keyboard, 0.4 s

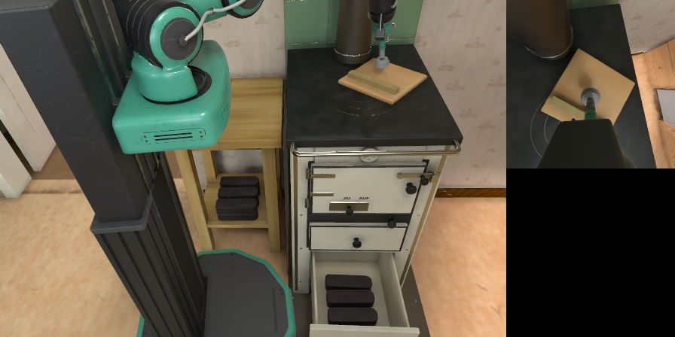R 354 582 1082, 20 95 25, 96 -14 -22, 40. Camera 1493, -6 68 74, 100 8 0

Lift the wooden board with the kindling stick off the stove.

> d2 f21 w1
